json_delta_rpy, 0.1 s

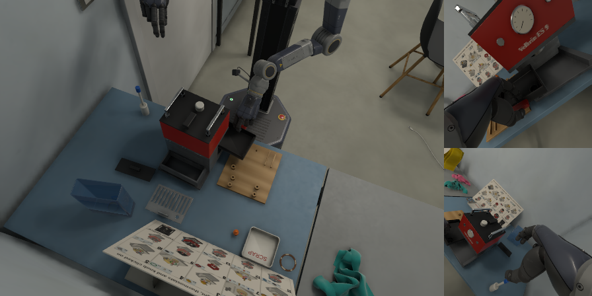R 461 -273 421, 24 9 -97, 91 33 26, 70, tips 15 4 124, 24 89 125, 7 89 125, -10 40 66, -21 39 59. L 489 41 80, 18 -1 -98, -98 8 -18, 15, tips 14 -33 124, 24 -63 125, 7 -64 125, -11 -43 56, -22 -42 51. Base. Camera 1129 193 1068, -45 -16 -88, -39 92 4

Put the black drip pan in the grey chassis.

{"right": {"grip": 0.74}, "left": {"position": {"x": 0.2, "y": -15.1, "z": -0.2}, "rotation": {"roll": 0.1, "pitch": -0.3, "yaw": 0.1}, "grip": 0.00}}
